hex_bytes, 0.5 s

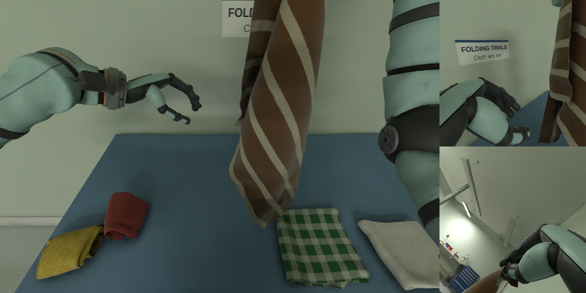R 89 -64 296, -82 47 -33, -44 -88 -17, 0, tips 11 34 104, 18 39 104, 4 41 105. L -56 197 329, 73 67 -13, -42 28 -86, 25, tips 13 -20 105, 18 -58 105, 4 -58 105. Base. Head 0 30. Camera 1322, 0 65 76, 100 0 0

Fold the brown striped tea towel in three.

800800800800800800FFF8008008008008008008008008009098018949999E64F5AE4800800800800800800800800800800800800800800
